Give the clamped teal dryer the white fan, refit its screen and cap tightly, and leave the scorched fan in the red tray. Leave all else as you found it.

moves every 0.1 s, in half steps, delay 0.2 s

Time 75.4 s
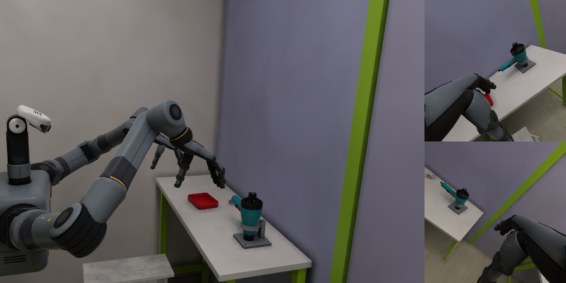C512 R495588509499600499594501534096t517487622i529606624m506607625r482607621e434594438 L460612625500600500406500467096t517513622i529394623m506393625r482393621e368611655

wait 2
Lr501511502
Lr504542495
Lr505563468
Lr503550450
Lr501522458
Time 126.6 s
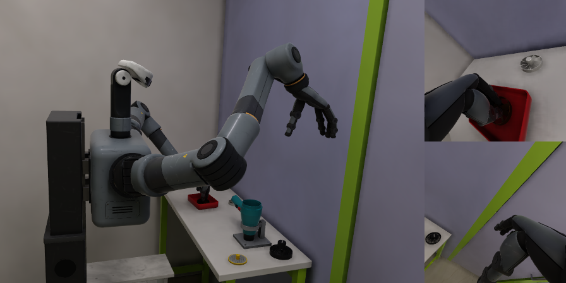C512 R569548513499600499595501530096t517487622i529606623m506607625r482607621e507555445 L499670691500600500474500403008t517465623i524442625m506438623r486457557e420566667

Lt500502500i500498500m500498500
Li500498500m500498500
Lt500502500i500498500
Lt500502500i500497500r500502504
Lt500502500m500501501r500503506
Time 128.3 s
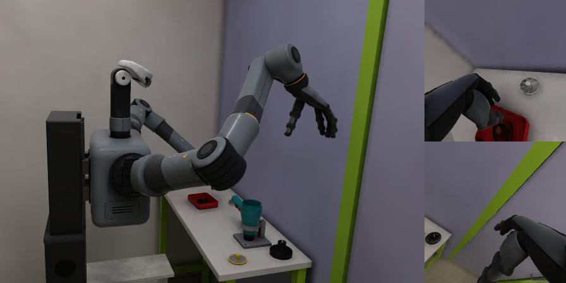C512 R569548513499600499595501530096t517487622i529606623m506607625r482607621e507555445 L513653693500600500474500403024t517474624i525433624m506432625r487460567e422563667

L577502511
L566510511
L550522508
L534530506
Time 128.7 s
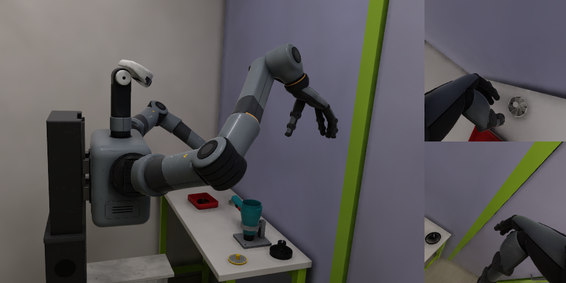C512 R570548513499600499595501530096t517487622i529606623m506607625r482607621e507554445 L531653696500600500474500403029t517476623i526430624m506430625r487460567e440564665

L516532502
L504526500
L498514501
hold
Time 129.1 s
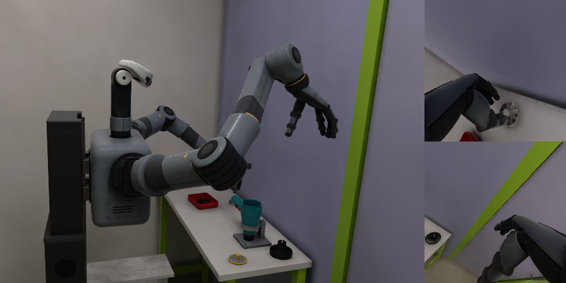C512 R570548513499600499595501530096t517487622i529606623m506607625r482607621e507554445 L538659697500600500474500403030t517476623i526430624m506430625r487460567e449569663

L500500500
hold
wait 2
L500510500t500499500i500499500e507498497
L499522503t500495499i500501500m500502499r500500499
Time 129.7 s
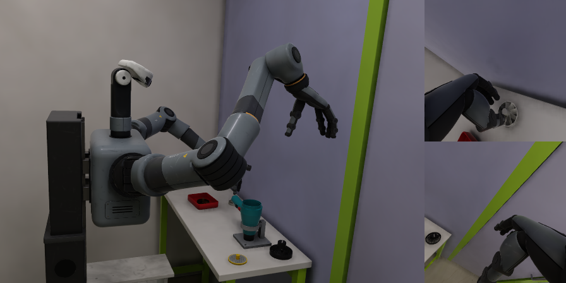C512 R570548513499600499595501530096t517487622i529606623m506607625r482607621e507554445 L538660697500600500474500403030t517476623i526430624m506430625r487460567e450570663

L501532504t500498500m500502500r500500501
L500536506t500499500i500499500m500501500r500500501
L501534504t501495500i500501500m500502500r500500499
L500528500t500497500i500503500m500504500r500500499
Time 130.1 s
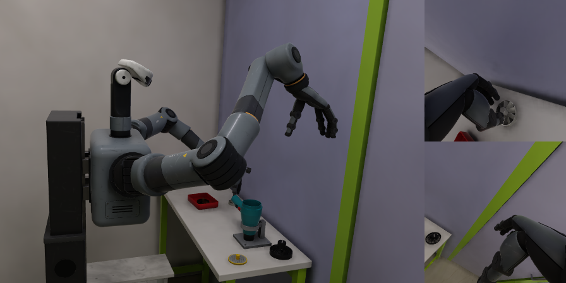C512 R570548513499600499595501530096t517487622i529606623m506607625r482607621e506554445 L538664697500600500474500403026t517474623i526431624m506431624r487460566e451571663

L499522498t500497500m500504500
L500516500t500497500i500503500m500504500r500500501
Li500503500m500505500
Lt500497500i500503500
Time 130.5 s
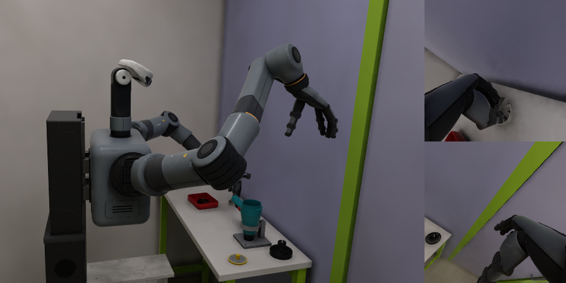C512 R570548513499600499595501530096t517487622i529606623m506607625r482607621e506554445 L538671697500600500474500403020t517471623i525433624m506435624r487460566e453575662

Lt500497500i500503500m500505500
Lt500497500i500504500m500505500
Lt500502500m500499500
Li500504500
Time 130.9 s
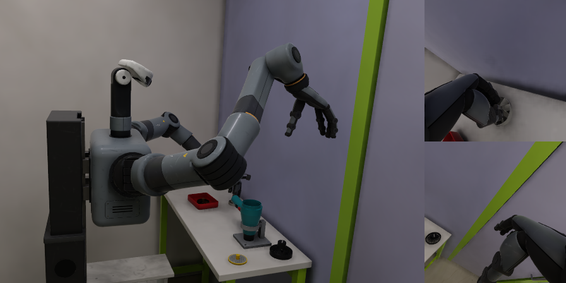C512 R570548513499600499595501530096t517487622i529606623m506607625r482607621e506554445 L538672698500600500474500403013t517467623i525436624m506440625r487460567e454576662

L500502500i500504500
L500500500i500504500
L500490500i500504500
L498480501i500504500
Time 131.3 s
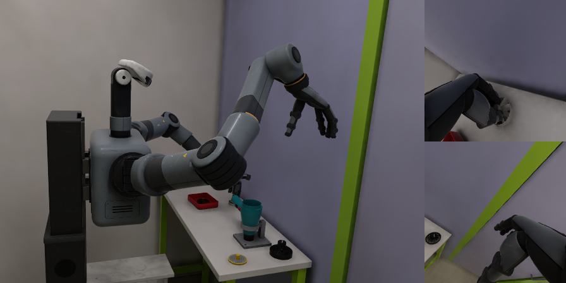C512 R570548513499600499595501530096t517487622i529606623m506607625r482607621e506554445 L538672698500600500474500403012t517469623i525441624m506439625r487460567e454576662

L498468501i500505500
L500462500t500499500i500502500m500501500
L501464497t500494499i500501499m500503499r500500499
L500472500t500498500i500502500m500502500r500500499e496482500
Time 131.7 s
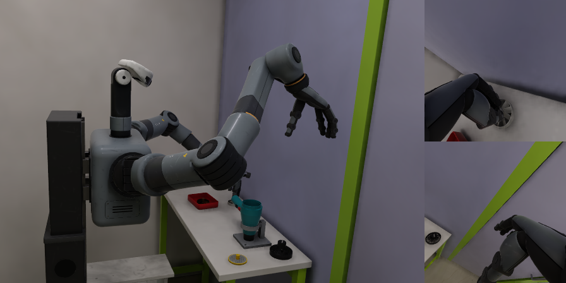C512 R570548513499600499595501530096t517487622i529606623m506607625r482607621e506554445 L538668698500600500474500403011t517470623i524446625m506439625r487460567e452574663

L500482500t500496500m500505500r500500501
Lr500500501
Lt500496500m500505500
Lt500496500m500505500
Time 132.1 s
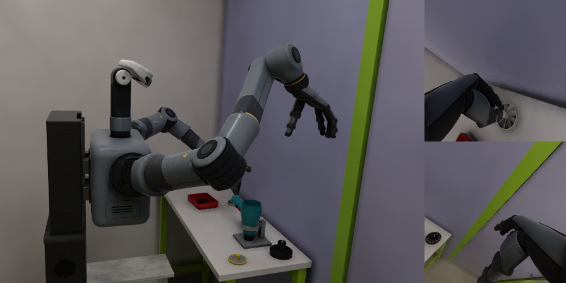C512 R570548513499600499595501530096t517487622i529606623m506607625r482607621e507554445 L538662697500600500474500403005t517466623i524448625m506442625r487460566e451570663

Lt500502500i501492500m500496500
Lt500508500i501484501m500489500
Lt500512500i501486500m500485500
Li501490500
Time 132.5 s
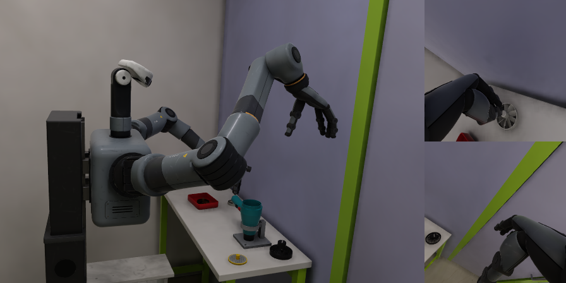C512 R570548513499600499595501530096t517487622i529606623m506607625r482607621e507554445 L538662698500600500474500403000t517463623i524447625m506446625r487460567e451570663

hold
hold
hold
hold
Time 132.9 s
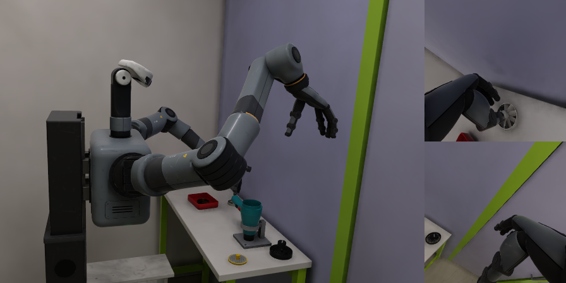C512 R570548513499600499595501530096t517487622i529606623m506607625r482607621e507554445 L538662698500600500474500403026t517474623i525432625m506432625r487460567e451570663

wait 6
L495514498t500498500i500502500m500501500r500500499
L492528497t500494499i500504499m500503499r500500498
L495536498t500498500i500502500m500501500r500500499
L497536499i500503500m500502500r500500501
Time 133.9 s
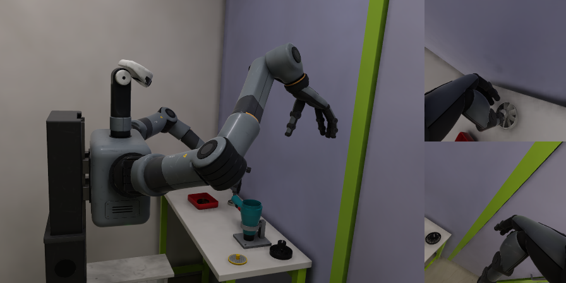C512 R570548513499600499595501530096t517487622i529606623m506607625r482607621e507554445 L537663697500600500474500403026t517474623i525432625m506432625r487460567e451571663

L499530498t500498500i500504500m500504500r500500501
L500522500t500497500i500505500m500505500
L500512500i500505500m500505500
Lt500497500i500505500m500504500
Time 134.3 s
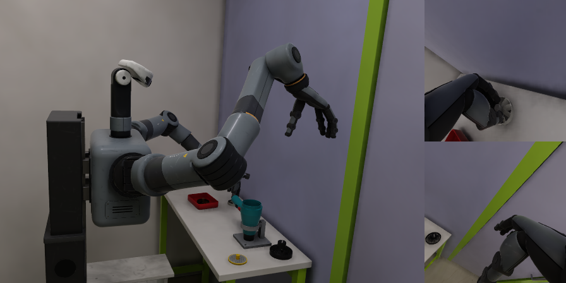C512 R570548513499600499595501530096t517487622i529606623m506607625r482607621e507554445 L537671697500600500474500403018t517471623i525437625m506436624r487460567e452574663

Li500505500m500505500
Lt500497501i499505500m500505500
Lt500501500i500501500m500499500
Lt500496499i500502499m500500499r500500499
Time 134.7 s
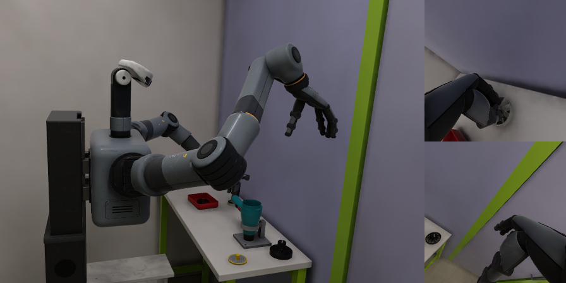C512 R570548513499600499595501530096t517487622i529606623m506607625r482607621e507554445 L537672697500600500474500403010t517468623i525442625m506440625r487460567e453575663

Lt501491497i500503498m500503498r500500497
L500498500t501490497i500504498
L500490500t501493498r500500497
L500480500i500504499m500504499r500500497
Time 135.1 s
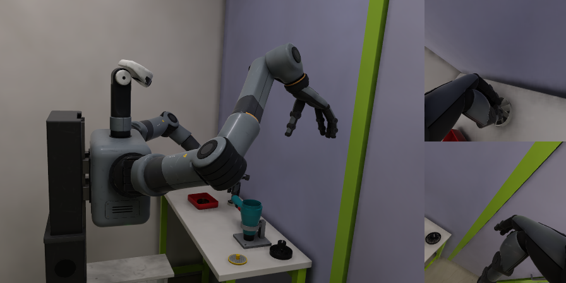C512 R570548513499600499595501530096t517487622i529606623m506607625r482607621e507554445 L537672697500600500474500403008t517467623i524443624m506441624r487460565e453575663

L500468500r500500497
L500462500t500493498r500500497e494476500
L500464500
L499470498i500504499m500504498r500499497
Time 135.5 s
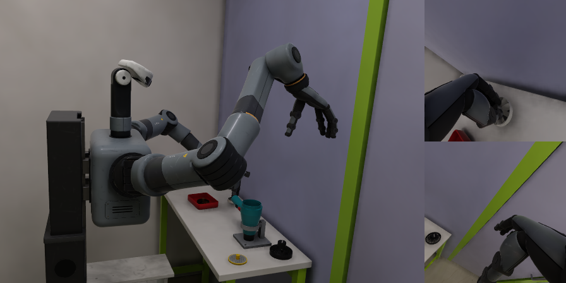C512 R570548513499600499595501530096t517487622i529606623m506607625r482607621e507554445 L537668697500600500474500403007t517467623i524443624m506441624r487460561e451574663

L500482500
L500494500t501492498i500505499r500499498
Lm500504498r500499499
Lr500499499
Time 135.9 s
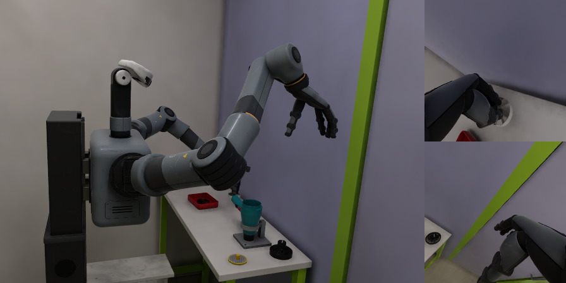C512 R570548513499600499595501530096t517487622i529606623m506607625r482607621e507554445 L537662697500600500474500403007t517466623i524444625m506442624r487459558e450570663

L499498498r500499499
L501490491t500491497
L504478481500502500500i500505498
L504470466500504500500m500505498
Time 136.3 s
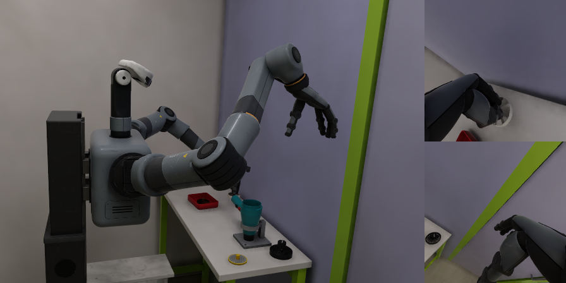C512 R570548513499600499595501530096t517487622i529606623m506607625r482607621e507554445 L537662697500600500474500403007t517467623i524444625m506442624r486457557e450570663

L503464454500506500500
L504458438500510500500t501490497
L506452427500516500500
L509448417500520500500e486468497
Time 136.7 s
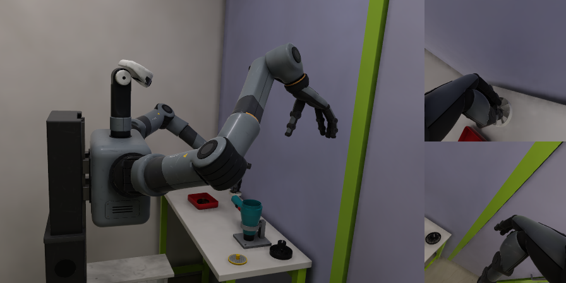C512 R570548513499600499595501530096t517487622i529606623m506607625r482607621e507554445 L537655688500600500471500404007t517466623i524444625m506442624r486457556e448567663

L509448413499522503500
L510448408499522503500
L511448406498520501500
L511450406500520500500
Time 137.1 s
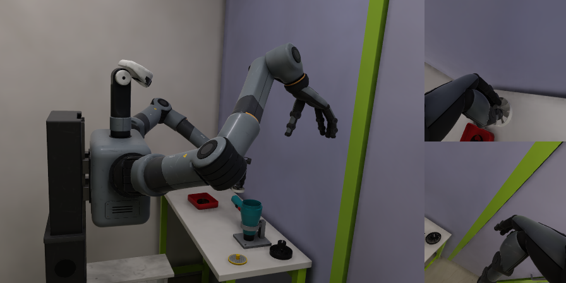C512 R570548513499600499595501530096t517487622i529606623m506607625r482607621e507554445 L539645673500600500459500409007t517466623i524444625m506442624r486457556e444561663

L509450407500522500500e507478491
L510452404498522501500e511476489
L510454404498522501500e516478487
L509458402500522500500e520480486
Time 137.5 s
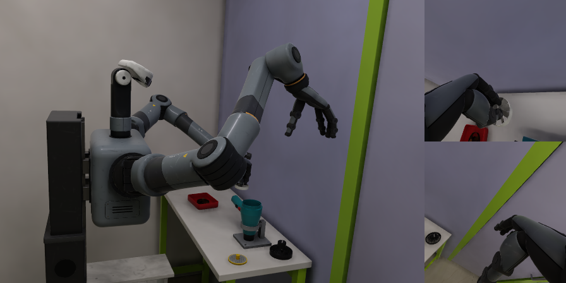C512 R570548513499600499595501530096t517487622i529606623m506607625r482607621e507554445 L541633650500600500443501418007t517466623i524444625m506442624r486457556e445557662

L509460402500522500500e525480482
L511462401498522501500e531480480
L511466401498522501500e534482478
L510474404500520500500e536484476
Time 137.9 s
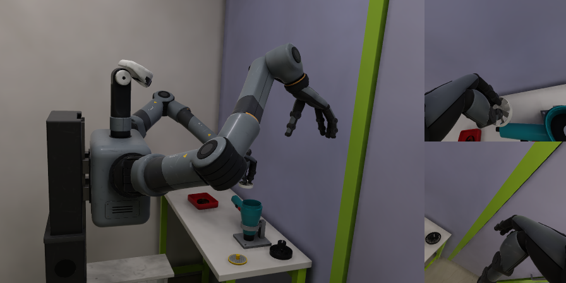C512 R570548513499600499595501530096t517487622i529606623m506607625r482607621e507554445 L543624628500600500430500428007t517466623i524444625m506442624r486457556e449552659

L508484411500518500500e537488475
L508498422500514500500e538494477
L507512435500510500500e538500477
L505530457498506501500
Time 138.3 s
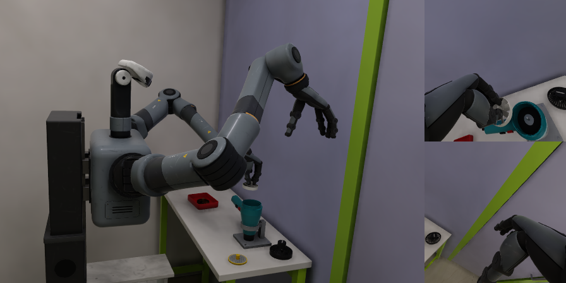C512 R570548513499600499595501530096t517487622i529606623m506607625r482607621e507554445 L545619608500600500421500439007t517466623i524444625m506442624r486457556e457549653

L502538478
L501536491
L499526498
L500514500
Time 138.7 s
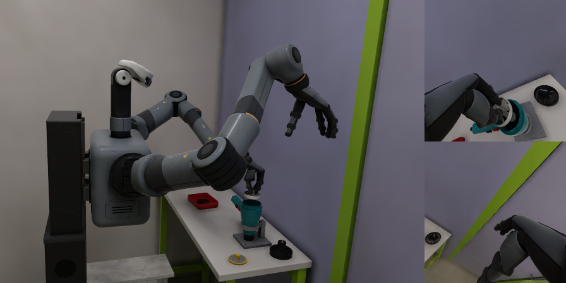C512 R570548513499600499595501530096t517487622i529606623m506607625r482607621e507554445 L546625600500600500418500442007t517466623i524444625m506442624r486457556e463550650

L500504500
hold
hold
hold
L500510500503502497500
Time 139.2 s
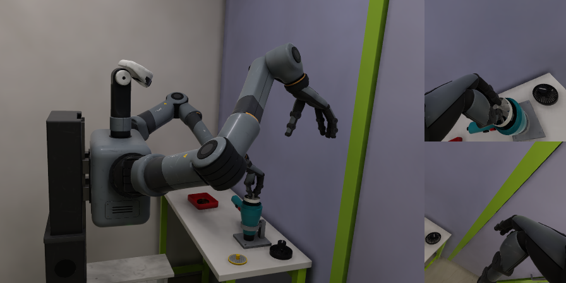C512 R570548513499600499595501530096t517487622i529606623m506607625r482607621e507554445 L546628600500600500418500442007t517466623i524444625m506442624r486457556e465552650

L499518498504502494500
L499524498500500496500
L500524500
L500522500
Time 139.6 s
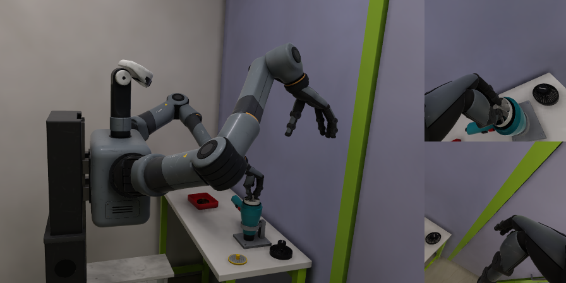C512 R570548513499600499595501530096t517487622i529606623m506607625r482607621e507554445 L546630600502600501418502443007t517466623i524444625m506442624r486457556e465553650

L500520500
L500516500e507502495
L500512500
L500512500
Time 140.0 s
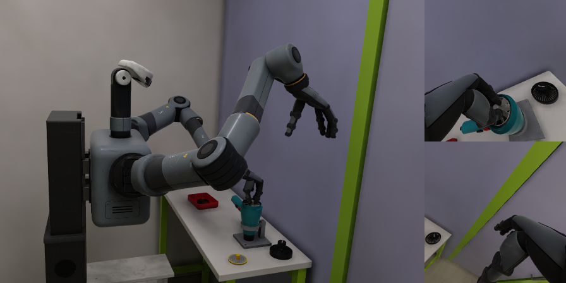C512 R570548513499600499595501530096t517487622i529606623m506607625r482607621e507554445 L546635600503600501418502443007t517466623i524444625m506442624r486457556e466556650

L500512500
L500512500
L500512500
hold
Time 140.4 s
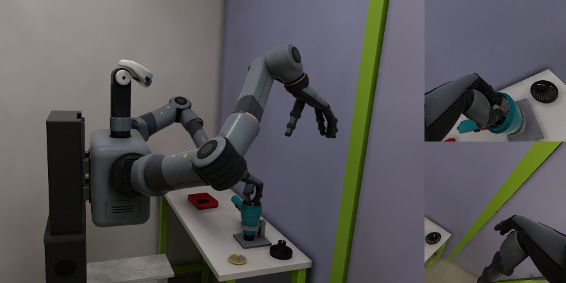C512 R570548513499600499595501530096t517487622i529606623m506607625r482607621e507554445 L546638600503600501418502443007t517466623i524444625m506442624r486457556e467556650

hold
hold
L501500502t501493498i500503499m500504499
L501498502t500497500i500501500m500501500
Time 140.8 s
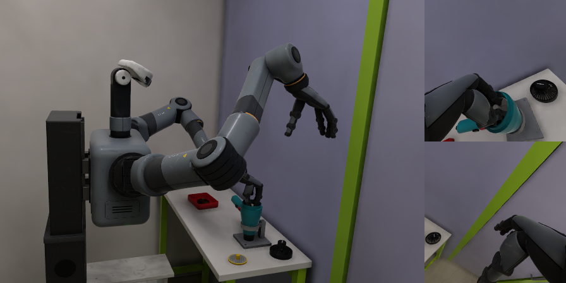C512 R569548513499600499595501530096t517487622i529606623m506607625r482607621e507554445 L546639600503600501418503443007t517466623i524444625m506442624r486457556e468557650

Lt500501500i500499500m500499500
Lt500501500i500499500m500498500
Lt500501500i500498500m500497500
Lt500502500i500497500m500496500
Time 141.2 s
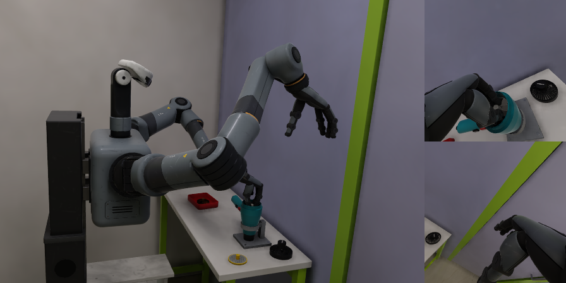C512 R570548513499600499595501530096t517487622i529606623m506607625r482607621e507554445 L546639600503600501418502443009t517468623i524443625m506442624r486457556e468557650

hold
hold
Lt500499500m500495501
Lt500498499
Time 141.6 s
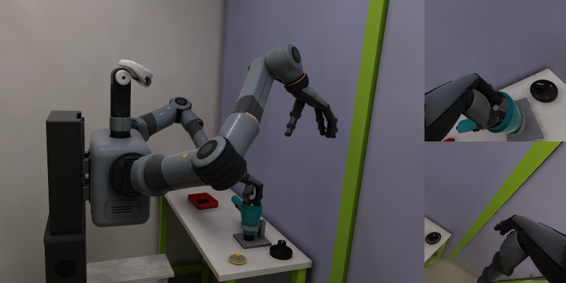C512 R569548513499600499595501530096t517487622i529606623m506607625r482607621e507554445 L546639600503600501418503443013t517470623i525440625m506441623r486457556e468557650

L501498502
L501488502m500494502
L501474502
L499460498
L496452491500502500500t500500501i500496500m500499500r500501503
L489450472500506500500t500501501m500501500r500502506e495472491
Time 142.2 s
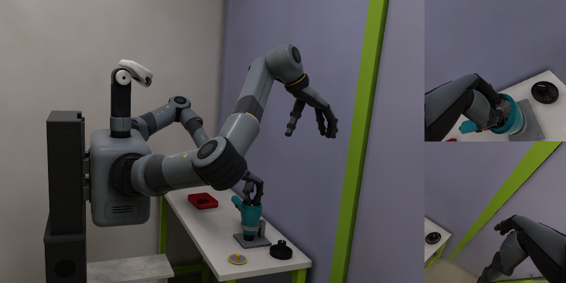C512 R570548513499600499595501530096t517487622i529606623m506607625r482607621e507554445 L546635600503600501418503443014t517468622i525440625m506435625r486457556e467556650

L480458448500510500500t500504501i501494500m500499500r500503507e502472484
L472480427501514502500t500507501i501493500m500495500r500501506e515482479
L467504416501516502500t500506500r500500504e529494474
L467526414501518502500e536504471
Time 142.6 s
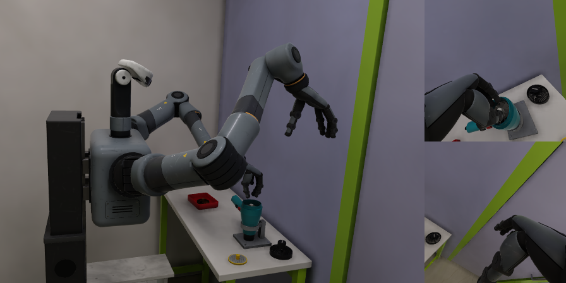C512 R569548513499600499595501530096t517487622i529606623m506607625r482607621e507554445 L543625592503600501415503447019t517471623i525435625m506435625r487460563e465550649

L468542418499518503500r500500502e541514467
L472558427499518503500t500501500r500500501e543526468
L476568438500518500500e542534471
L479576452500516500500e538542477
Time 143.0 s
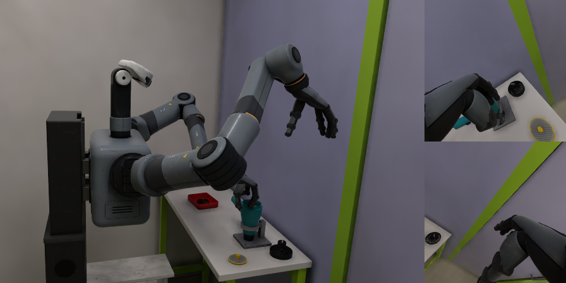C512 R570548513499600499595501530096t517487622i529606623m506607625r482607621e507554445 L535632574501600500409501459028t517475623i526431625m506430625r487460566e473551642

L486576465499514503500e531542481
L491570478499512503500e524538484
L495562487500510500500
L497554493500508500500
